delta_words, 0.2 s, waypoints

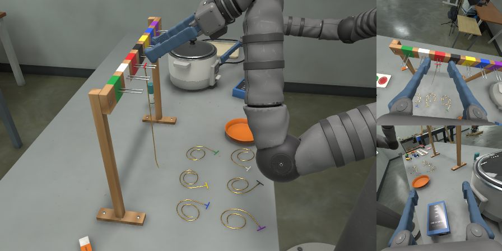R 192 531 1139, -50 33 -80, -83 8 55, 124. L -70 274 659, -82 55 12, 15 0 99, 48. Camera 668, 0 59 81, 100 1 0

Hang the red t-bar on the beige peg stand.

L right 45 up 10 near 5 tipaway 0 open 52
